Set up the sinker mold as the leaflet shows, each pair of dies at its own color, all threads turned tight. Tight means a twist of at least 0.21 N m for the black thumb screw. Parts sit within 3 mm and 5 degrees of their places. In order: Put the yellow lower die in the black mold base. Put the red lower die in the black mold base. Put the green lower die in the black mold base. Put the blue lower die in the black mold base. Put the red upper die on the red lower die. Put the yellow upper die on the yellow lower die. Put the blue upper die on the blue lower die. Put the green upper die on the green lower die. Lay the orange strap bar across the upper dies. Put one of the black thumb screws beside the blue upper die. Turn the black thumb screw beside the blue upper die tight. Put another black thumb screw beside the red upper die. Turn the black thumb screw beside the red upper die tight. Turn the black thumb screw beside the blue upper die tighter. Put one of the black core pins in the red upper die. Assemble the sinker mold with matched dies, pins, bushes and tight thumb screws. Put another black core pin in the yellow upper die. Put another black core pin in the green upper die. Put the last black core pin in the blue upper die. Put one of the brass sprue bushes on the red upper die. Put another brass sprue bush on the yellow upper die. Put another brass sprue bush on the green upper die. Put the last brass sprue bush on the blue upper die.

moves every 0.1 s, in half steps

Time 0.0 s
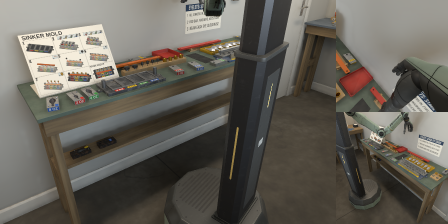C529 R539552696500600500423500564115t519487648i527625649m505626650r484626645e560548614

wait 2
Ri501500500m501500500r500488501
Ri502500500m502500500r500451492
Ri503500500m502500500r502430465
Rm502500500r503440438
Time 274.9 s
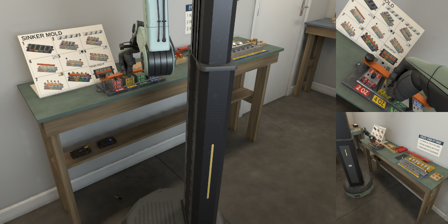C529 R451618563498600502442497581007t520543649i531567650m508569650r487549576e492567456

R499508498t501501499
Rr500500501
Rt500501500
Rt500503499
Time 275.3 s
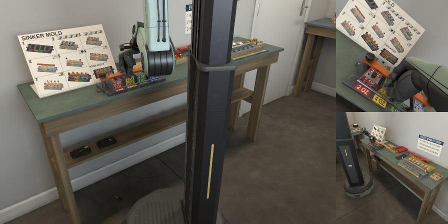C529 R451619563498600502442497581007t520542649i531567649m508569650r487549576e492567456

hold
Rt500501500m500499500
R500498500t500499500m500501500
Rt500499500i500501500
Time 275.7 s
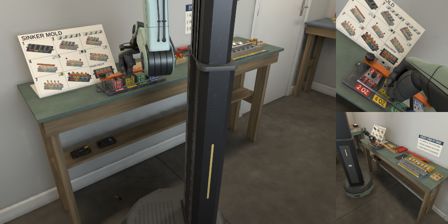C529 R451619563498600502442497581007t520542649i531567649m508570650r487549576e492567456

Rt500498500i500502500m500501500
Rm500501500
R500496500t500496500i500504500m500503500
R500478500t500493500i500508500m500507500r500500501
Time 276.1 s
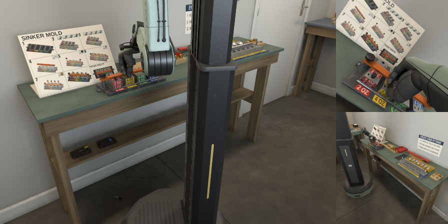C529 R451618563498600502442497581014t520539649i531570649m508572650r487549576e492567456

R502458505t500490500i500511501m500510500r500499502
R514452527t500491500i500511501m500510500r500499503
R527458551t500495500m500506500
R535476574
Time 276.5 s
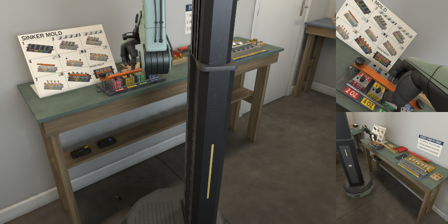C529 R454609569498600503442497581034t519530649i531582650m508583650r487548579e490568462

R543496586
R544504588
R546504587
R546502587
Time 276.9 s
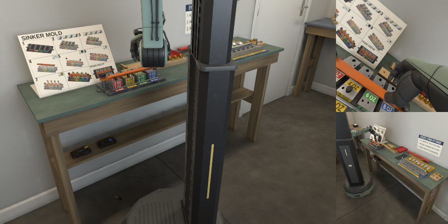C529 R465609590498600502442497581035t519529649i531583650m508583650r487548579e488568481

R543502586
R544504588501498497500
R544504588
R546504587
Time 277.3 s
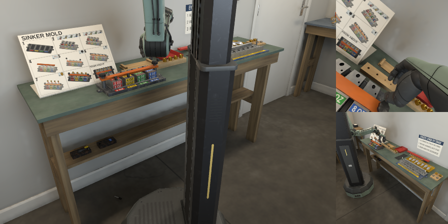C529 R475610610498600502441498580035t519529649i531583650m508583650r487548579e490565501

R546504587
R546502587
R544504583
R535510568
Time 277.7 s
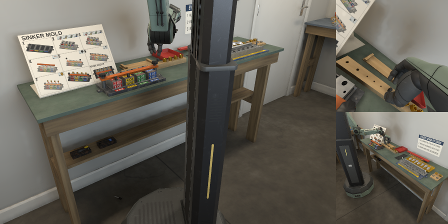C529 R485612629498600501441498580035t519529649i531583650m508583650r487548579e495558520

R524516548
R512518523
R502516505
R499512498
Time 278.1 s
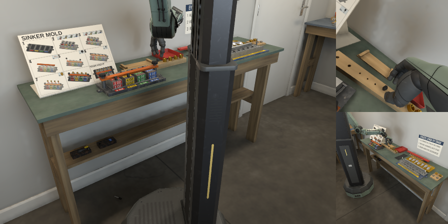C529 R487615634499600502441498581035t519529649i531583650m508583650r487548579e496554527

R499506498
R500504500
hold
hold
hold
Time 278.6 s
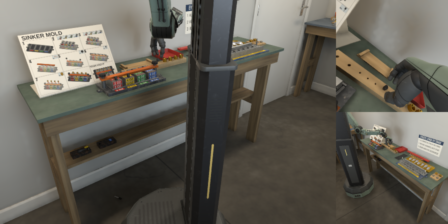C529 R487616634499600502441497581035t519529649i531583650m508583650r487548579e496554527

hold
hold
R496516500t500502500i500497500m500498500
R490530502t500506500i500494500m500494500
R492534501t500509500i500491500m500491500
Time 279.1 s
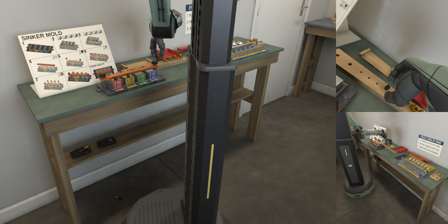C529 R486619634499600502441498581030t520531649i531580650m508581650r487548579e496554527

R498528501t500511500i500492500m500489500
R500516500t500506500i500494500m500494500
Rt500504500i500495500m500495500
Rt500500499i500498499m500498499
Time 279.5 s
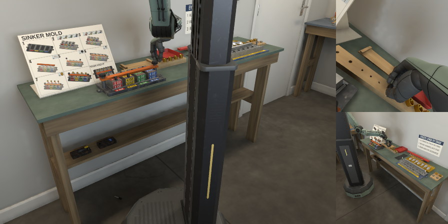C529 R486623634499600502441498581012t520540649i531571650m508571650r487548579e496554528

Rt500505499i499496499m500496499r500500499
Rt500502500i500499500m500499500r500500501
Rt500502500i500498500m500499500r500501500
Rt500505499i500497499m500497499r500500498
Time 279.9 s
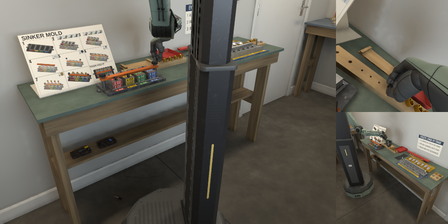C529 R486623634499600502441497581008t520542649i531569650m508569650r487548580e496554527

Rt501507497i499495498m500496497r500500496
R500492500t501506498i499497499m500497498
R500480500t501506498i499496499m500496499r500500497
R499464498t501508498r500500497
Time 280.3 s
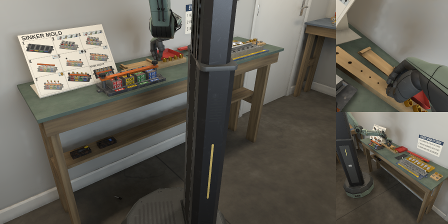C529 R486621634499600502441497581006t520543648i531568650m508568649r487549575e496554527

R499448494i499495499r500500497
R495436478r500501497
R487430457498500501500t500506499i499496499r500501497
R479444433t500504499i500497499m500498499r500501497
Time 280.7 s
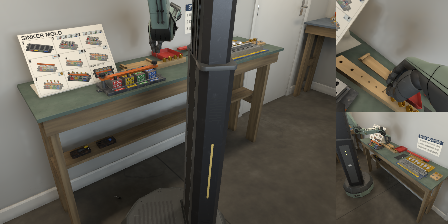C529 R485610631499600503441497581005t520543648i531568650m508568650r487549572e495557522

R474464413t500502499i500498499m500499499r500501498
R472476403t500502499i500499499r500501500
R470480399t500501500r500500502
R469484398498500501500t500503500m500499500r500499503
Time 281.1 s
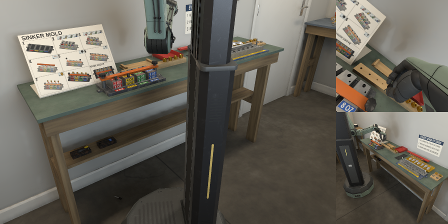C529 R478601609499600503441497581007t520542648i531568650m508568649r487550571e491565503

R469484396t501507498i499497499m500498499r500500502
R469484396r500501499
R469484398t500505498r500501497
R471500401t500504499r500500498
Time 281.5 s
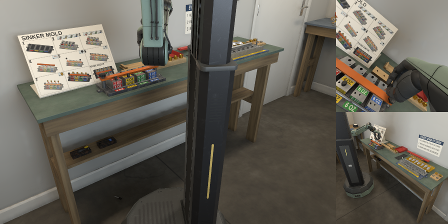C529 R472597586499600503441497581006t520543648i531568650m508568649r487551571e488568482

R473524411t500506499i499496499m500497499r500500499
R481542438498500501500t501507498m500496499r500501499
R492550473r500501498
R499544492t501505498m499497499
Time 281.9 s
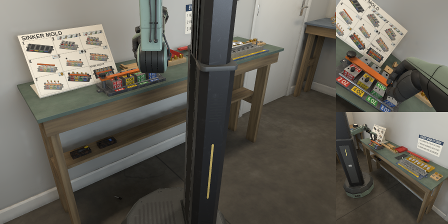C529 R467604572499600503442497581006t520543648i531568650m509568650r487551569e488568466

R500530500t500503499i500497499m499498499r500499500
R500516500i500498500m500499500r500499502
R499508498r500499503
hold
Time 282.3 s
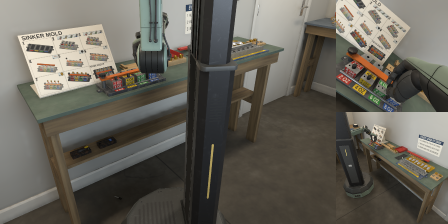C529 R467609572498600502441497581006t520543648i531568650m508568650r487550570e488568465

Rt500503500
Rt500502500r500499502
R501500502t500501500m500499499r500499503
Ri500499499r500499503
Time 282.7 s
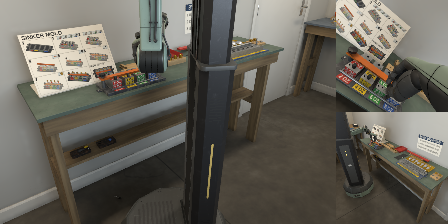C529 R467609572498600502441497581007t520542649i531568650m508568650r487549573e488568465

Rr500500503
hold
Rt500501500r500500502
Rr500499502
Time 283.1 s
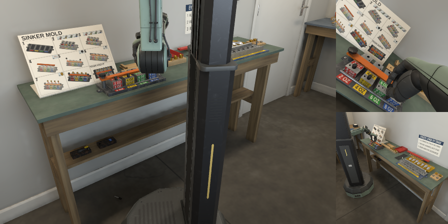C529 R467609572498600502441497581007t520542649i531568650m508568650r487549576e488568465

R491500500
R482500499
R487500499r500500501
R496500500
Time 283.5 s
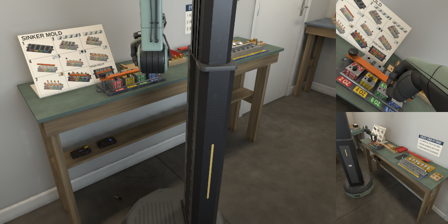C529 R465609572499600502441497581008t520541649i531568650m508568650r487548577e488568465

hold
Rm499500500
Ri499500500
R500502500
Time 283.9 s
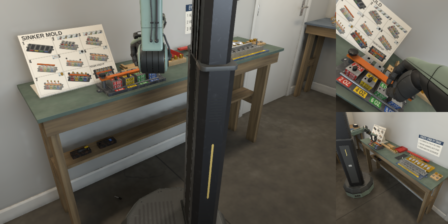C529 R465609572498600502441497581008t520541649i531568650m507568650r487548578e488568465

R500506500m501500500
R500506500i500499500
R502506499
R502506499
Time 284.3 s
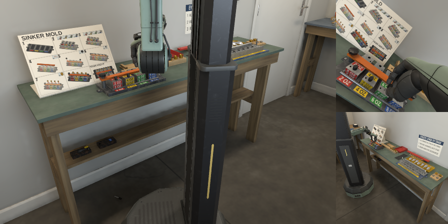C529 R465611572498600502441497581008t520541649i531568650m509568650r487548578e488568465

R500506500
hold
hold
R500500500
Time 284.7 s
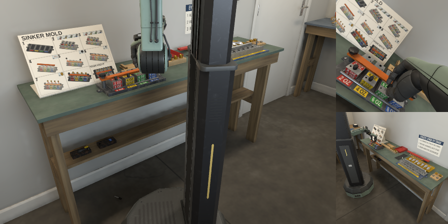C529 R465611572498600502441497581008t520541649i531568650m509568650r487548578e488568465

hold
hold
hold
hold
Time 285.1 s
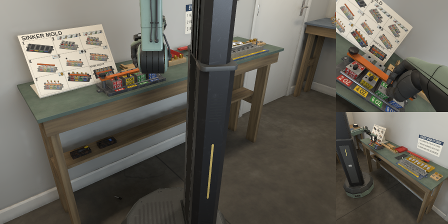C529 R465611572498600502441497581008t520541649i531568650m509568650r487548578e488568465

hold
hold
hold
hold
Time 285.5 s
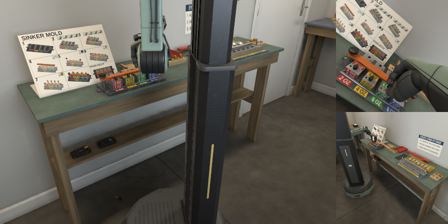C529 R465611572498600502441497581008t520541649i531568650m509568650r487548578e488568465

hold
hold
hold
hold
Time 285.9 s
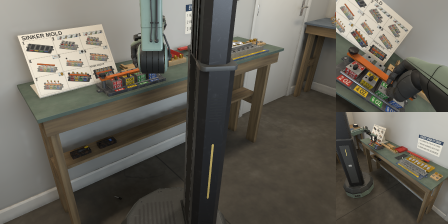C529 R465611572498600502441497581008t520541649i531568650m509568650r487548578e488568465

R500514500
R498526501
R497530499
R498528501
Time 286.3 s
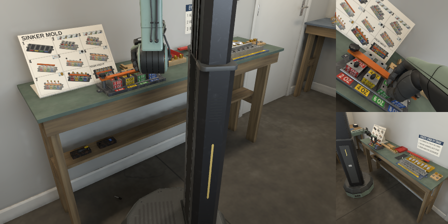C529 R465616572498600502441497581008t520541649i531568650m509568650r487548578e488568464

R500522500
R499514498
R499506498
hold
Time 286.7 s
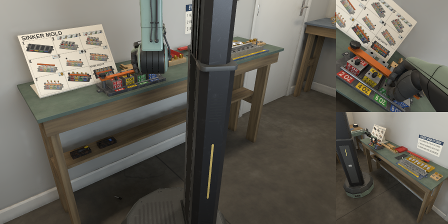C529 R465619572498600502441497581007t520542649i531568650m509569650r487548578e488568464

R500500500
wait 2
Rt500498500i500503500m500502500r500500501
Rt500494500i500507500m500506500
Rt500492500i500510500m500509500r500500502
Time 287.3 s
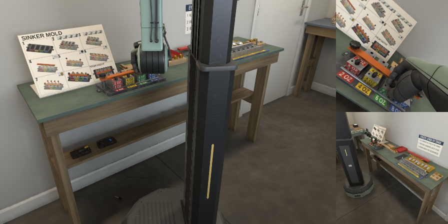C529 R465619572498600502441497581015t520539649i531572650m509573650r487548579e488568464

Ri500508500r500500501
Rm500505500
Rm500504500
Rm499504501
Rm499504501
Rm500504501
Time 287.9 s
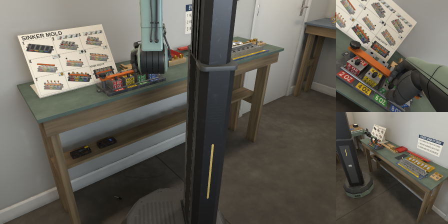C529 R465619572498600502441497581025t520534649i531578650m508577649r487548580e488568464

Rm500505501
hold
Rm500505502
R498498501
R498482501
R498462501
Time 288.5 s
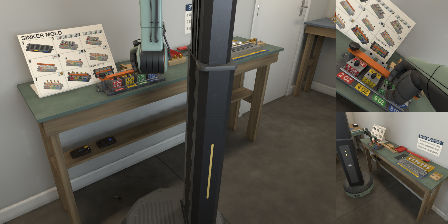C529 R464616572498600502441497581027t520534649i531578650m508582651r487548580e488568464

R489444496m500499500
R475436487500496500500m500497499
R446458472497490499500
R419484457497488499500
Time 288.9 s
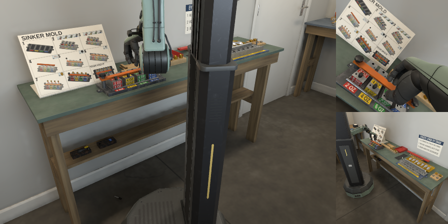C529 R458606569499600502439498579026t520534649i531578650m508580650r487548580e489568464

R406498452500486500500
R405502450498486501500
R405502450498486501500
R406500452498484501500
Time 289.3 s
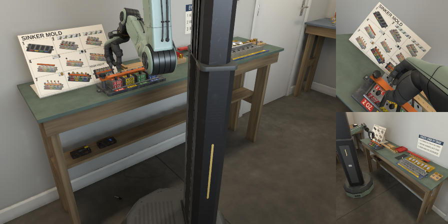C529 R437606558500600501431499572026t520534649i531578650m508579650r487548580e493568462

R407502450499486503500
R408504447499488503500
R412504441499488503500
R414504436501490502500
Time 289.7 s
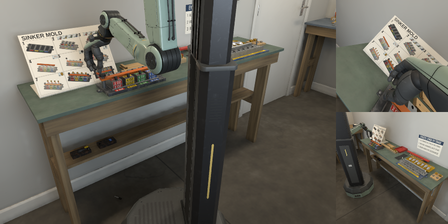C529 R415606545500600501423499564026t520534649i531578650m508579650r487548580e496568465

R421506430501492502500
R424508424499494503500
R429510420500496504500
R434510418
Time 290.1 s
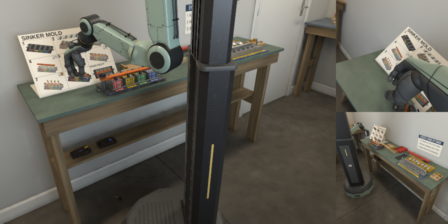C529 R398608528499600502421498561026t520534649i531578650m508579650r487548580e498568469

R444510415500500504500
R452512417502502504500
R457514414502504504500
R462514412500506504500
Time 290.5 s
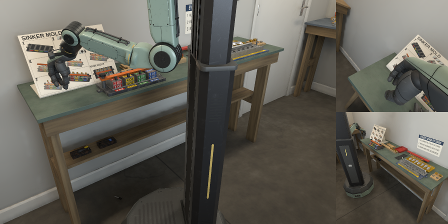C529 R387611508497600504423495563026t520534649i531578650m508579650r487548580e499568472

R473516411502508505500
R483518413502510505500
R493522416503510507500
R503526420505512506500
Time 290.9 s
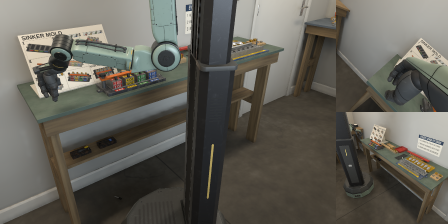C529 R384615489492599509429489569026t520534649i531578650m508579650r487548580e498568476

R512528424507514506500
R522532427507516506500
R532536431508518507500
R541538435508518507500
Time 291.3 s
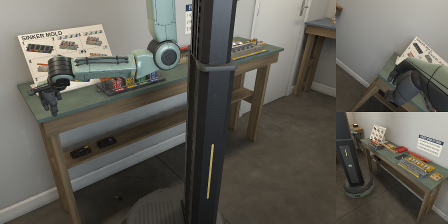C529 R390622474488598517439479577026t520534649i531578650m508579650r487548580e497568479

R552540439510518507500
R560544442510520507500
R568546446510522507500
R571548448511522506500
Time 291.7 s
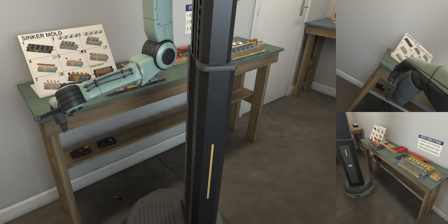C529 R403632461485595528454468583026t520534649i531578650m508579650r487548580e493568479

R564542458509520505500
R551532468506516504500
R532520483504510500500
R511508495
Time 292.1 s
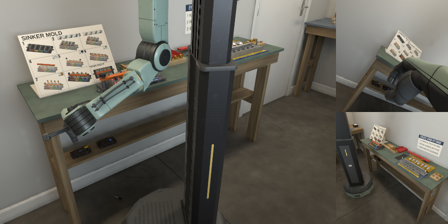C529 R413637456483592535463461584026t520534649i531578650m508579650r487548580e488569475

hold
hold
hold
hold
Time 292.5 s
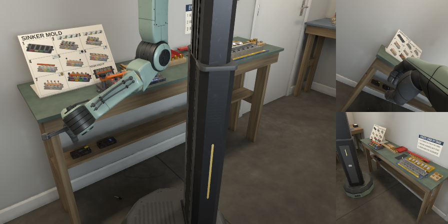C529 R412637456485593535463462585026t520534649i531578650m508579650r487548580e488569475

B496500499
B487500499
B475500500
B464500500
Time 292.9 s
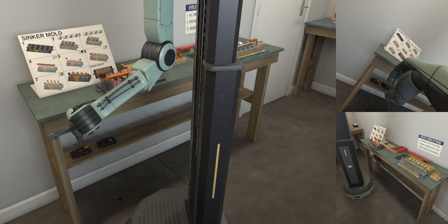C529 R419638457485593535463463585026t520534649i531578650m508579650r487548580e494569476

B455500500
B449500500
B446500500
B446500500
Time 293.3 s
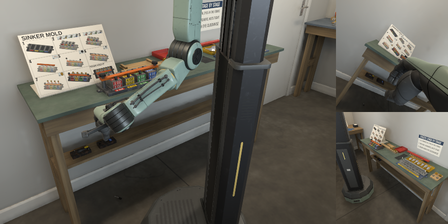C529 R443637459485593534463462585026t520534649i531578650m508579650r487548580e516569478

B449500500
B454500500
B462500500
B472500500
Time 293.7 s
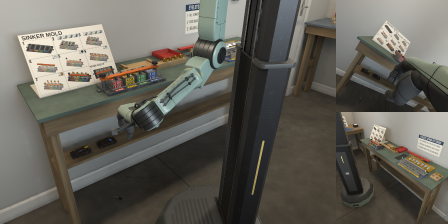C529 R463637461485593534463462585026t520534649i531578650m508579650r487548580e536569480

B483500500
hold
hold
B500500500
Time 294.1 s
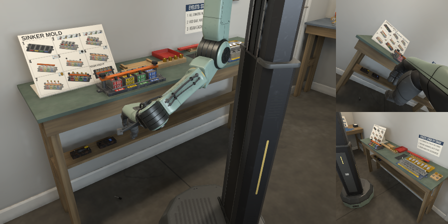C529 R465637461485593534463462585026t520534649i531578650m508579650r487548580e540569480

Rt500497500i500504501m500498499
Rt499486502i498517503m499487490
Rt500470502i495530503m499477470
Rt501463500i492538499m500478454
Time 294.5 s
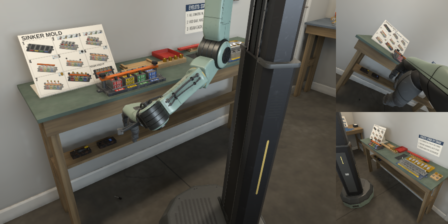C529 R465637461485593534463462585049t519513651i528602653m506560629r487548580e541569480

Rt501469497i494529496m501489456
Rt500481496i493517495m501497476
Ri496506498m500497490
Rm500499494
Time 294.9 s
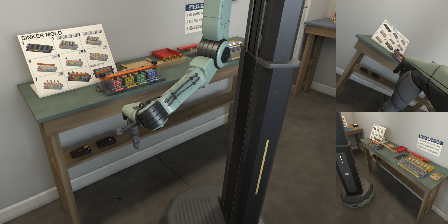C529 R465637461485593534463462585081t519489648i520625648m508553595r487548580e541569480

hold
R498500501t500506501i500499500
R492492512498506505500t500509501i500496501
R484482527493514510500t500512501i500493501
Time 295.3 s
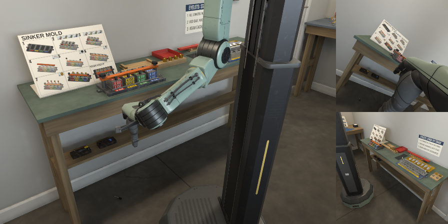C529 R464636463484593534467463587074t519495649i520622649m508553590r487548580e541569481

R476474539490520516500t500511500i500491501
R469468549487524519500t500511500i500490501
R467466552487526521500t500510500i500490500
R467466552487528521500t500510496i500489500
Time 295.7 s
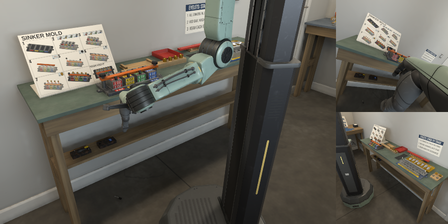C529 R457629474476593528489469594054t519508649i520609650m508553590r487548580e543569482

R468468550489528520500t501511489i500489496
R468468550489528520500t502511483i500489491
R468466550488528523500i501490486
R468466552487528521500t501505490i502491484
